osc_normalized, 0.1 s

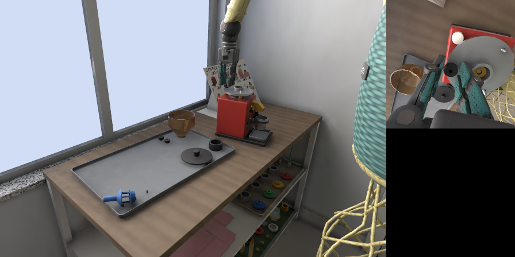R 643 -493 1032, 0 0 -100, -98 19 0, 29. Base. Camera 301 628 1327, 38 -83 -42, -91 -42 1

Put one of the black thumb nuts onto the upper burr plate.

[-0.002, 0.004, 0.001, -0.013, -0.001, 0.288, 0.38, 0.000, 0.000, 0.000]
